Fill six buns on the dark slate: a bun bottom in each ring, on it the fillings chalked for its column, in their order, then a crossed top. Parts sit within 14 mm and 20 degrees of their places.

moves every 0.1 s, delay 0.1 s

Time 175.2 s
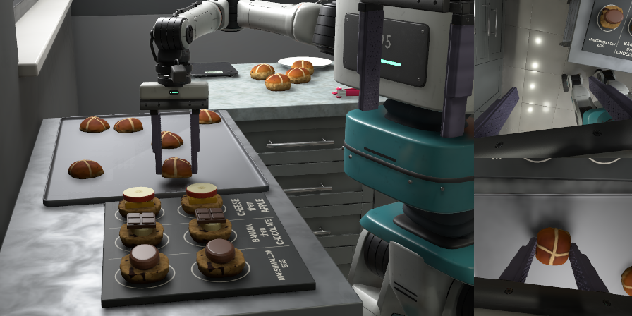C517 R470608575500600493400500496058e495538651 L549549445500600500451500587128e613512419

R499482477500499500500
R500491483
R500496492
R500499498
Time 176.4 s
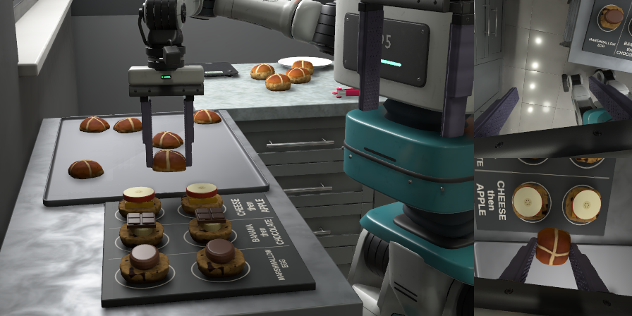C517 R469597544501600494400500492057e478528623 L549549445500600500451500587128e613512419

R499498445499498500500e487491448
R499498445499498500500
R499497446499498501500
R499498445499498501500
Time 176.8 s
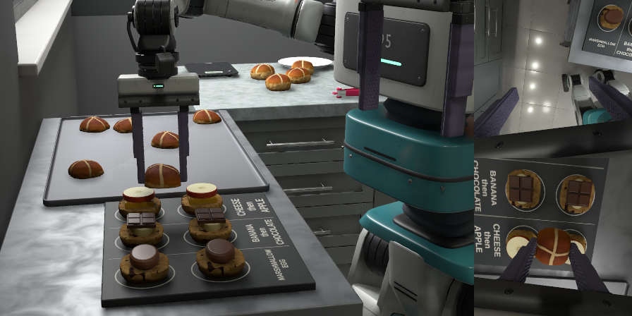C517 R469596520501600494401500489057e474525599 L549549445500600500451500587128e613512419

R499498445499498500500
R499498445499498500500e507499446
R498498446499498501500
R498498446
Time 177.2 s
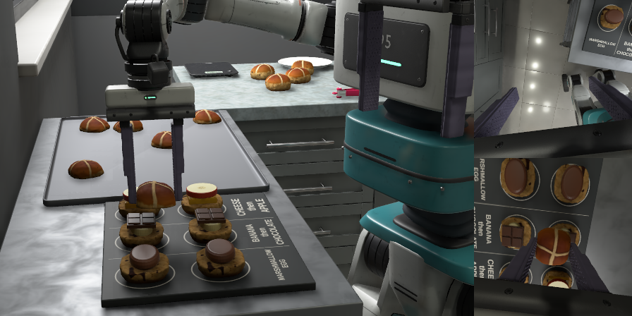C517 R469595496502600494401501486057e477526575 L549549445500600500451500587128e613512419

R498502446499498501500
R498507448
R498512460500499501500
R498516475500499501500
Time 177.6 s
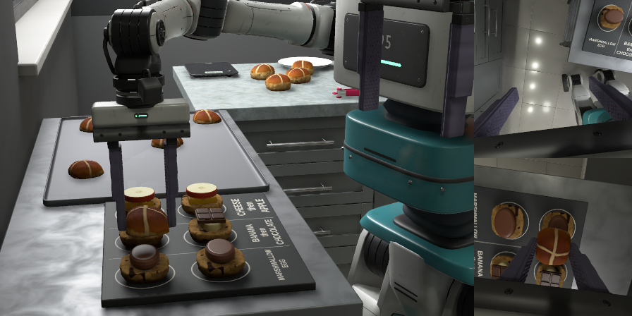C517 R469597476502600494401501484057e484529556 L549549445500600500451500587128e613512419

R498515488
R498510496
R498505500
hold
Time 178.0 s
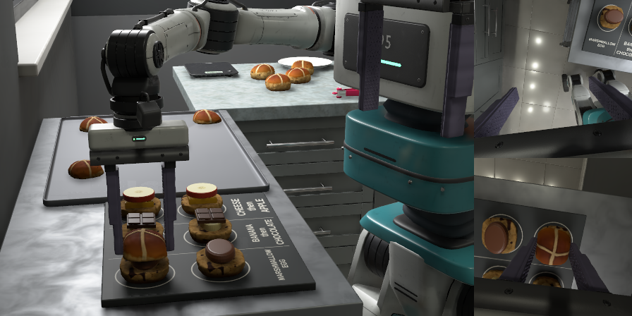C517 R468602472501600494401500483057e489534548 L549549445500600500451500587128e613512419

hold
hold
R500500500499500500526
hold
R500500500500500500500
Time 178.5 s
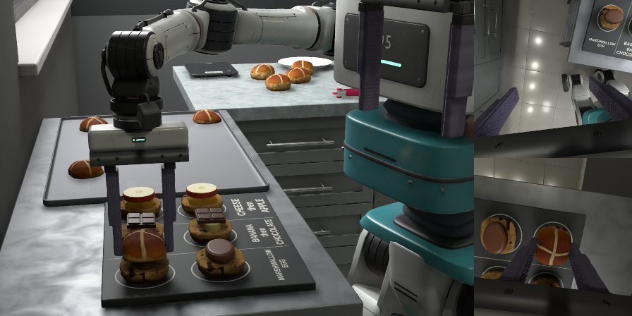C517 R468602472501600493401500483057e488534548 L549549445500600500451500587128e613512419

R500500500
hold
hold
R500495500
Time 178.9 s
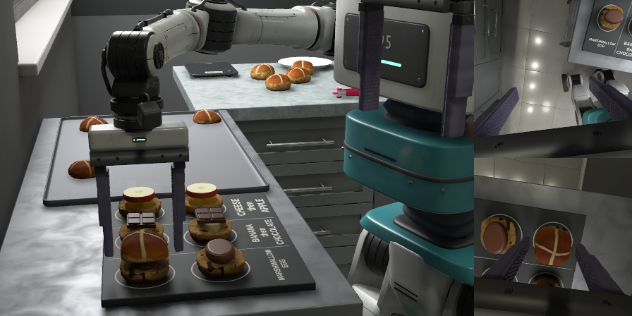C517 R468602472501600493401500483083e488534548 L549549445500600500451500587128e613512419

R500487500e502490499
R498478505
R494472515500499500500
R488475528501497500500
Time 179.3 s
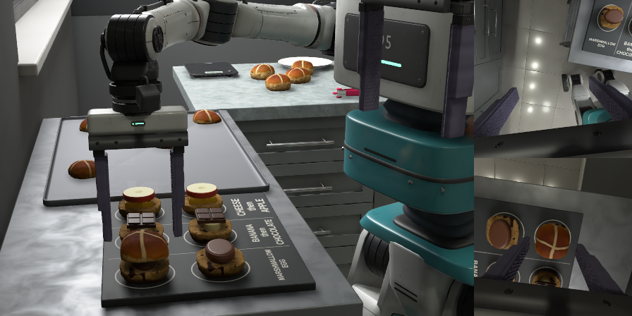C517 R467596473501600493402500483083e488531549 L550549445500600500451500587128e613512419

R483485541501495500500
R481495549501495500500e477492548
R480501552501495500500e480495549
R480504552501495499500e484499547
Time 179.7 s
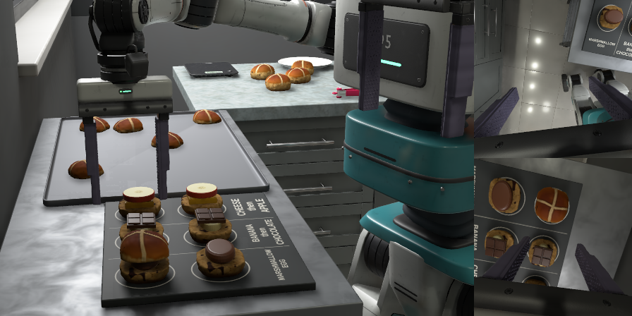C517 R460590491501600494403499476083e480526565 L549549445500600500451500587128e613512419

R480505551502495499500
R479505551502495500500
R480505552501495500500
R480505552501495500500e497502543
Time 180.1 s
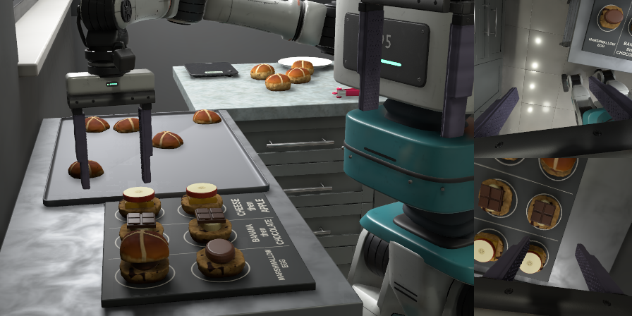C517 R450592517501600495405500468083e474527591 L549549445500600500451500587128e613512419

R480505551502495500500e500501539
R480504550502495500500e502503537
R479505551501495500500e503505536
R479505551501495501500e505504535
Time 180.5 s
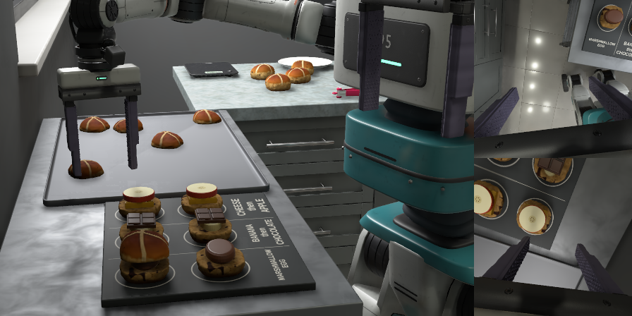C517 R441594539501600497408500461083e474528608 L549549445500600500451500587128e613512419

R479505551501495501500
R480505551501495500500
R480505551502495500500
R480505551502495501500
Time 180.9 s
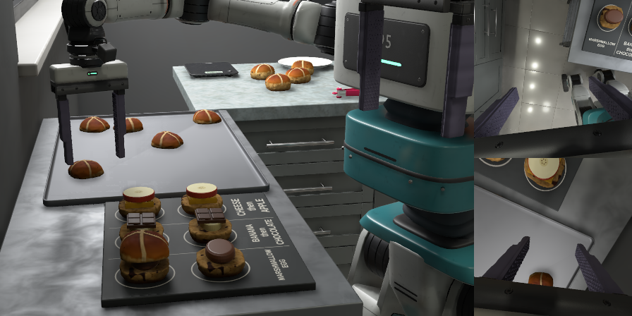C517 R434596558501600498411500454083e477530619 L549549445500600500451500587128e613512419

R480507551501495501500e509504524
R481509548501496500500e509503520
R482510542501496500500
R487511531501497501500
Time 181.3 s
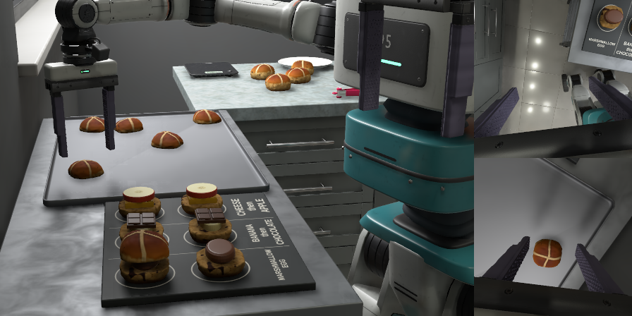C517 R425600580501600499414500448083e481533629 L549549445500600500451500587128e613512419

R493510517
R497507508
R499503502501499500500
hold
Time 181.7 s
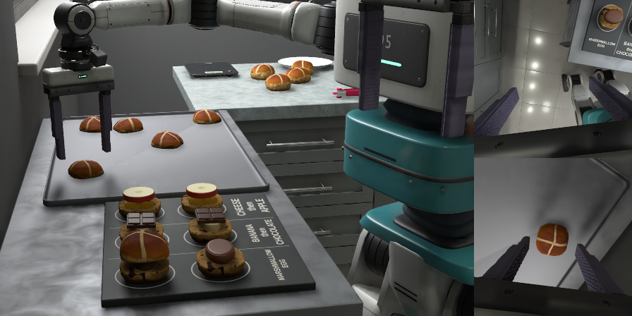C517 R422603587500600500416500446083e482535633 L549549445500600500451500587128e613512419

R500500499500500500500
hold
R500503500
R501509501500501500500
R501515501500502500500
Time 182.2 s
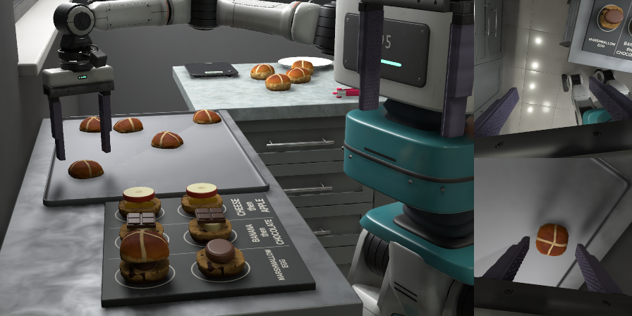C517 R422604587500600500416500446083e482535633 L549549445500600500451500587128e613512419

R500520501
R500518500
R500513500
R500506500
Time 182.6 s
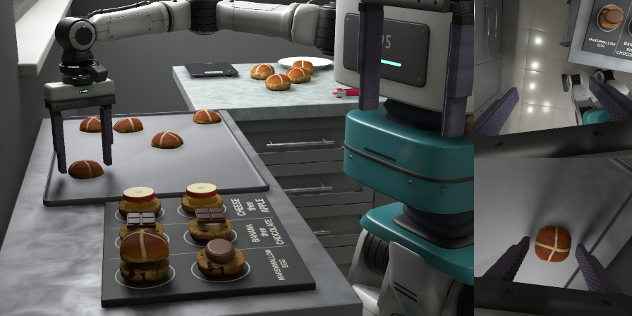C517 R423612587500600500415500448083e482538633 L549549445500600500451500587128e613512419

R500502500
hold
hold
R500500500500500500475
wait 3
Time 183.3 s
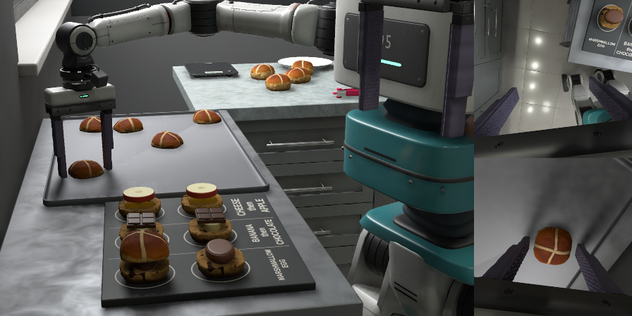C517 R422613587500600500415500448083e482538633 L549549445500600500451500587128e613512419

hold
hold
R501495499
R501488499
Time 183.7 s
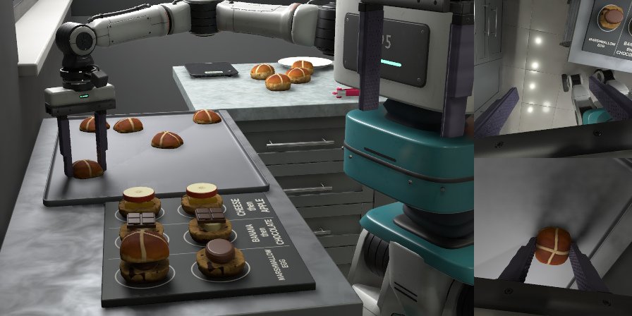C517 R422613587500600500415500448059e482538633 L549549445500600500451500587128e613512419

R504480492500501500500
R509474480500503500500e498487494
R512476474500503500500
R511484477500503500500
